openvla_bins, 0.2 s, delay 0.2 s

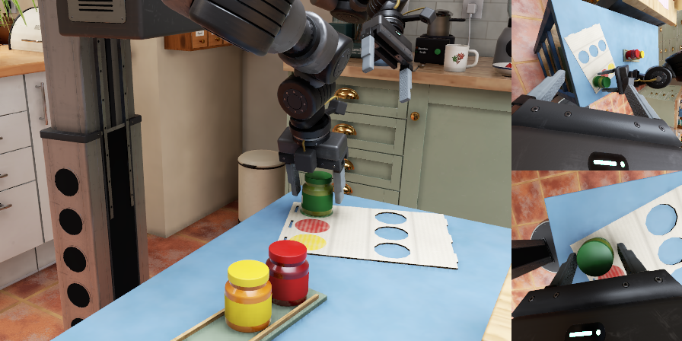R 111 38 1012, 15 80 59, 89 15 -43, 72. L 253 -172 1075, -12 88 -46, -72 -40 -57, 110. Base. Camera 396, 1 -95 -31

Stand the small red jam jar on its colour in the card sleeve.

127 111 120 128 128 128 186 128 128 128 128 128 128 255 128 128 128
